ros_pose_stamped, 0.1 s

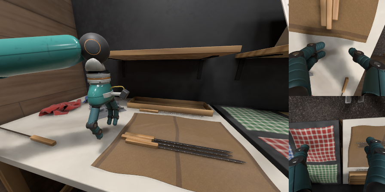R 354 -301 204, 0 0 -100, 1 100 0, 126, tips 0 -75 146, 12 74 147, -12 74 147. L 439 207 58, 1 0 -100, -100 -2 -1, 53, tips 0 36 145, 12 -35 147, -12 -35 146. Base. Head 13 17. Camera 199 21 248, 93 22 -29, 23 -97 0
right_pose: {position: {x: 0.3544, y: -0.3008, z: 0.2042}, orientation: {x: 0.005, y: 1.000, z: -0.001, w: 0.002}}
right_gripper: {position: 0.1261}
right_thumb: {thumb_x: 0.0000, thumb_y: -0.0749, thumb_z: 0.1456}
right_index: {index_x: 0.0115, index_y: 0.0736, index_z: 0.1467}
right_middle: {middle_x: -0.0115, middle_y: 0.0736, middle_z: 0.1467}
left_pose: {position: {x: 0.4385, y: 0.2071, z: 0.0582}, orientation: {x: -0.715, y: 0.699, z: -0.005, w: 0.005}}
left_gripper: {position: 0.0535}
left_thumb: {thumb_x: 0.0000, thumb_y: 0.0359, thumb_z: 0.1452}
left_index: {index_x: 0.0115, index_y: -0.0347, index_z: 0.1465}
left_middle: {middle_x: -0.0115, middle_y: -0.0347, middle_z: 0.1464}
base: {forward: 0.0000, left: 0.0000, turn_left: 0.000}
head: {pan: 0.231, tilt: 0.292}

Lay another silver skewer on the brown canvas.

left_pose: {position: {x: 0.4284, y: 0.2541, z: 0.0582}, orientation: {x: -0.711, y: 0.704, z: -0.003, w: 0.001}}
left_gripper: {position: 0.0534}
left_thumb: {thumb_x: 0.0000, thumb_y: 0.0364, thumb_z: 0.1452}
left_index: {index_x: 0.0115, index_y: -0.0351, index_z: 0.1465}
left_middle: {middle_x: -0.0115, middle_y: -0.0344, middle_z: 0.1464}
base: {forward: -0.0001, left: 0.0002, turn_left: 0.000}
